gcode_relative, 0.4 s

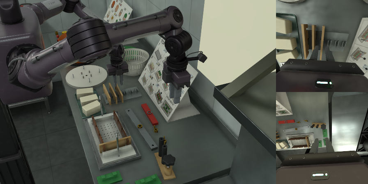R 526 -340 392, 0 1 -100, -1 -100 -1, 24. L 491 255 91, 0 0 -100, 100 -3 0, 24. Base. Camera 124 -1076 1008, 28 77 -58, 94 -35 -2

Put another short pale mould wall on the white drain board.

T2 G91 G1 X-0.7 Y0.0 Z-7.4
